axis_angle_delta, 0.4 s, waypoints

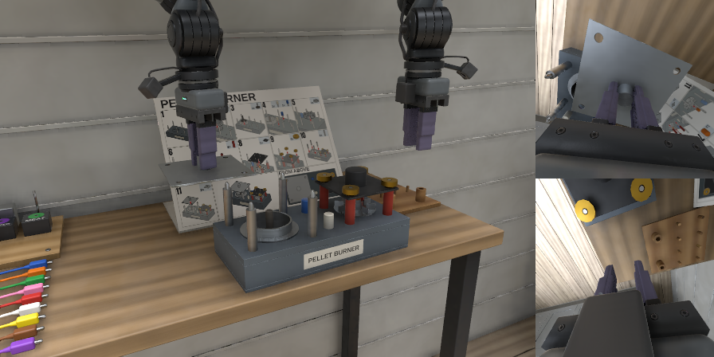R 243 -265 183, 0 0 -100, 99 -11 0, 30. L 317 143 184, 0 0 -100, 98 18 0, 23. Base. Camera -367 312 373, 88 -37 -31, -40 -92 -3

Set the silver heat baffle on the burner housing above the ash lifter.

right position: 1.4 -7.1 0.4; rotation: -0.04 0.03 -1.00 0.5
left position: -5.8 -7.4 0.4; rotation: -0.06 0.08 0.99 2.4; gripper: 1.3
base: 0.0 0.0 0.0
